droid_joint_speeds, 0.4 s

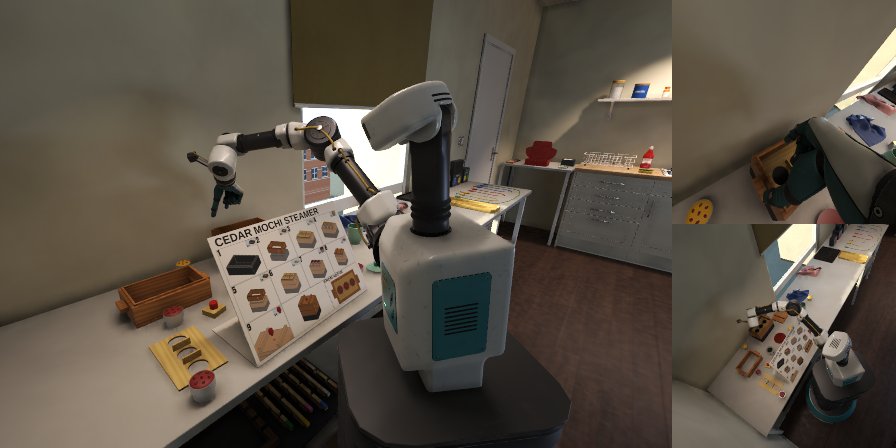R joints -21 138 67 -78 66 -72, 528 -582 1087, 33 -9 -94, -25 -97 0, 53, tips 15 0 125, 15 93 126, 6 43 74, -10 40 66, -21 39 59. Torso joints 248. Base. Camera 260 465 1399, -12 -93 -34, -99 12 1

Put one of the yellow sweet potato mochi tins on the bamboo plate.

[-0.26, 0.04, -0.05, 0.22, -0.60, -0.50, 0.45, 0.000, 0.000, 0.000, 0.000, 0.000, 0.000, 0.000, 0.000, 0.000, 0.000, 0.000, 0.000, 0.000, 0.000, 0.000, 0.000, 0.000, 0.000, 0.000]
